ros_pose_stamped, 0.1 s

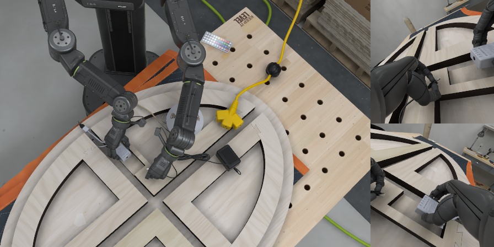R 666 103 78, 22 26 -94, 77 -64 1, 34, tips 13 16 105, 20 63 105, 5 62 105, -9 36 47, -18 35 42. L 728 207 58, -2 -29 -96, -91 40 -11, 2, tips 16 -26 91, 16 -43 91, 6 -38 52, -8 -36 46, -18 -35 43. Camera 1195 257 1643, -39 4 -92, -5 100 6
right_pose: {position: {x: 0.6663, y: 0.1034, z: 0.0779}, orientation: {x: -0.892, y: -0.419, z: -0.156, w: 0.070}}
right_gripper: {position: 0.0340}
right_thumb: {thumb_x: 0.0133, thumb_y: 0.0156, thumb_z: 0.1046}
right_index: {index_x: 0.0200, index_y: 0.0625, index_z: 0.1054}
right_middle: {middle_x: 0.0050, middle_y: 0.0618, middle_z: 0.1052}
right_ring: {ring_x: -0.0088, ring_y: 0.0360, ring_z: 0.0472}
right_little: {little_x: -0.0184, little_y: 0.0354, little_z: 0.0424}
left_pose: {position: {x: 0.7275, y: 0.2073, z: 0.0582}, orientation: {x: 0.534, y: -0.832, z: 0.120, w: 0.086}}
left_gripper: {position: 0.0017}
left_thumb: {thumb_x: 0.0155, thumb_y: -0.0260, thumb_z: 0.0906}
left_index: {index_x: 0.0160, index_y: -0.0431, index_z: 0.0910}
left_middle: {middle_x: 0.0055, middle_y: -0.0375, middle_z: 0.0522}
left_ring: {ring_x: -0.0084, ring_y: -0.0362, ring_z: 0.0465}
left_little: {little_x: -0.0185, little_y: -0.0348, little_z: 0.0426}

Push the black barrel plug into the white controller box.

right_pose: {position: {x: 0.6662, y: 0.1033, z: 0.0780}, orientation: {x: -0.892, y: -0.419, z: -0.156, w: 0.070}}
right_gripper: {position: 0.0187}
right_thumb: {thumb_x: 0.0158, thumb_y: 0.0483, thumb_z: 0.0927}
right_index: {index_x: 0.0182, index_y: 0.0453, index_z: 0.1012}
right_middle: {middle_x: 0.0047, middle_y: 0.0461, middle_z: 0.0997}
right_ring: {ring_x: -0.0090, ring_y: 0.0362, ring_z: 0.0472}
right_little: {little_x: -0.0181, little_y: 0.0354, little_z: 0.0422}
left_pose: {position: {x: 0.7293, y: 0.2232, z: 0.0536}, orientation: {x: 0.580, y: -0.803, z: 0.081, w: 0.108}}
left_gripper: {position: 0.0000}
left_thumb: {thumb_x: 0.0165, thumb_y: -0.0370, thumb_z: 0.0856}
left_index: {index_x: 0.0180, index_y: -0.0321, index_z: 0.0830}
left_ring: {ring_x: -0.0084, ring_y: -0.0363, ring_z: 0.0461}
left_little: {little_x: -0.0178, little_y: -0.0348, little_z: 0.0435}
